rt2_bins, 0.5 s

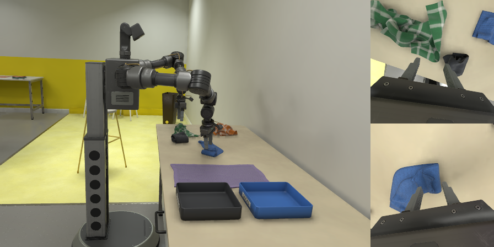R 536 -176 886, 12 16 -98, -57 -79 -20, 49. L 418 215 957, 0 0 -100, 18 -98 0, 60. Base. Camera 139 -1819 1385, 15 96 -22, 99 -14 5

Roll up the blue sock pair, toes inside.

0 127 125 113 158 106 126 154 128 128 128 128 128 128 116 128 128 128
